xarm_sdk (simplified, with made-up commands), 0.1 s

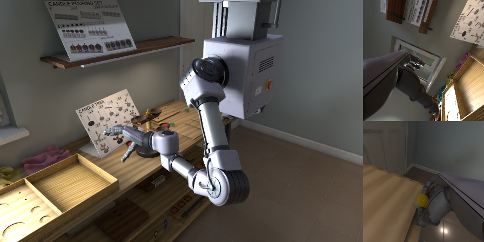R 412 -675 13, 38 -4 -92, -2 -100 4, 21, tips 15 21 108, 23 69 110, 5 43 73, -11 40 65, -27 37 58. L 314 365 309, 59 53 -61, -77 13 -62, 96, tips 15 12 123, 26 -105 124, 5 -106 125, -16 -106 122, -40 -102 103. Base. Camera -426 891 851, 56 -70 -44, -78 -63 1
right.set_servo_cartesian([412.1, -674.7, 13.2, 177.8, -22.5, -0.2])
right.set_gripper_position(182)
right.move_thumb(15.4, 20.7, 108.5)
right.move_index(22.9, 69.1, 109.6)
right.move_middle(5.0, 43.4, 73.4)
right.move_ring(-11.3, 40.0, 65.3)
right.move_little(-27.0, 37.5, 58.5)
left.set_servo_cartesian([314.4, 364.9, 309.4, -134.3, 29.2, -73.2])
left.set_gripper_position(850)
left.move_thumb(15.0, 12.0, 123.1)
left.move_index(25.9, -105.4, 124.4)
left.move_middle(5.0, -106.2, 125.3)
left.move_ring(-16.1, -106.4, 121.7)
left.move_little(-39.7, -102.0, 103.2)
base.move(0.0, 0.0, 0.0)

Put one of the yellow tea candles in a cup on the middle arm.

right.set_servo_cartesian([412.1, -674.7, 25.2, 177.8, -22.5, -0.2])
right.set_gripper_position(39)
right.move_thumb(16.4, 25.7, 107.5)
right.move_index(22.9, 64.1, 108.6)
right.move_middle(5.0, 43.3, 70.9)
right.move_ring(-11.3, 39.9, 62.9)
right.move_little(-27.0, 37.4, 56.6)
left.move_thumb(15.0, 11.9, 123.1)
base.move(0.0, 0.2, 0.0)
